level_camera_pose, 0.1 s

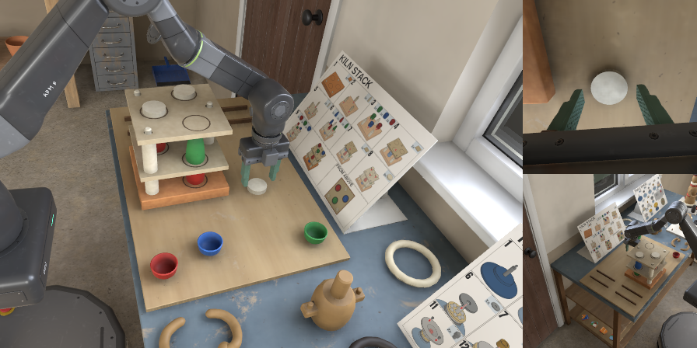R 80 676 747, 0 100 0, 91 0 41, 66. Base. Camera 724, 8 66 75, 99 -13 0
R520669437500600500591500541066 B500500500

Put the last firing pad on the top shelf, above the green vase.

R520670437
